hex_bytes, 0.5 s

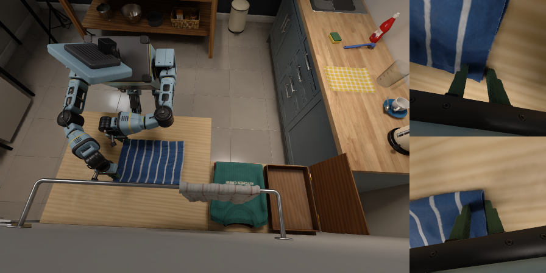R -481 1114 247, 13 97 -18, -99 14 3, 25. L -467 1116 476, 13 99 -1, -99 13 5, 32. Base. Camera 1131, 3 91 42, 100 -4 0

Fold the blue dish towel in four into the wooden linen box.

8097AE7FE800800800DFC7FD7A77FE81C7F37E9E16800800800
